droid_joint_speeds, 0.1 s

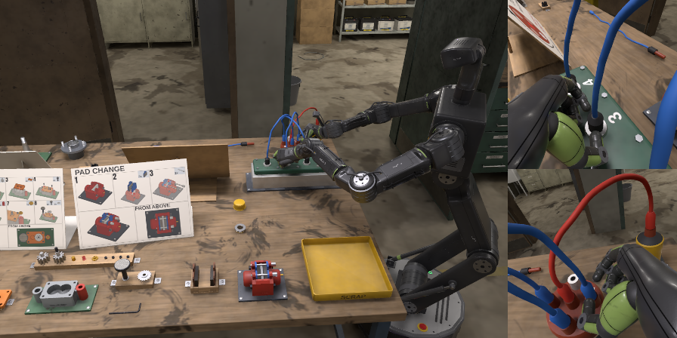R joints 64 7 -76 73 3 -94 153, 663 -54 124, 74 18 -65, 24 -97 0, 14, tips 17 26 107, 18 67 108, 6 44 73, -10 40 65, -22 40 57. L joints 61 39 -63 84 49 -49 71, 647 153 116, 15 -53 -84, -96 -27 0, 18, tips 17 -24 106, 17 -70 107, 6 -43 72, -10 -41 63, -22 -40 56. Torso joints 466. Base. Camera 124 1629 1106, 35 -76 -55, -91 -42 0

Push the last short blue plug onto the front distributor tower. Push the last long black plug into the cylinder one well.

[0.07, 0.27, -0.12, 0.67, 0.17, -0.42, 0.11, 0.86, 0.000, 0.000, 0.000, 0.000, 0.000, 0.000, 0.000, 0.000, 0.000, 0.000, 0.000, 0.000, 0.000, 0.000, 0.000, 0.05, 0.27, 0.07, 0.15, 0.25, -0.05, -0.16, 0.82, 0.000, 0.000, 0.000, 0.000, 0.000, 0.000, 0.000, 0.000, 0.000, 0.001, 0.004, 0.015, -0.007, 0.001, 0.010, 0.016, 0.000, 0.000, 0.00]
